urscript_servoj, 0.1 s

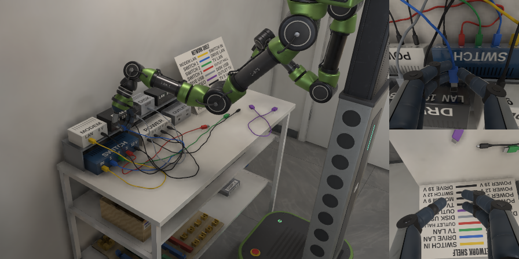R joints -3 -4 129 -42 -97 -94, 497 -277 970, 44 0 -90, -1 100 0, 25, tips 0 -21 146, 12 20 146, -12 21 147. L joints 17 34 70 -32 -85 -114, 663 444 913, 6 -7 -100, 11 99 -6, 8, tips 0 13 145, 12 -12 146, -12 -13 147. Torso joints 642. Base. Camera -380 1452 1764, 49 -71 -51, -81 -58 3
servoj([-0.0463, -0.0683, 2.2441, -0.7267, -1.7005, -1.6387]) # right
rq_move(205) # right
set_thumb([0.000, -0.021, 0.146]) # right
set_index([0.012, 0.020, 0.146]) # right
set_middle([-0.012, 0.021, 0.147]) # right
servoj([0.2928, 0.5957, 1.2201, -0.5558, -1.4885, -1.9920]) # left
rq_move(239) # left
set_thumb([0.000, 0.013, 0.145]) # left
set_index([0.012, -0.012, 0.146]) # left
set_middle([-0.012, -0.013, 0.147]) # left
set_torso([0.642])
set_base([0.000, 0.000, 0.0000])

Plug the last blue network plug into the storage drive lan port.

set_index([0.012, 0.021, 0.147]) # right
set_middle([-0.012, 0.020, 0.147]) # right
servoj([0.2925, 0.6283, 1.1667, -0.5419, -1.4696, -2.0280]) # left
rq_move(255) # left
set_thumb([0.000, -0.005, 0.136]) # left
set_index([0.012, 0.001, 0.141]) # left
set_middle([-0.012, 0.004, 0.140]) # left
set_base([0.000, 0.000, -0.0003])
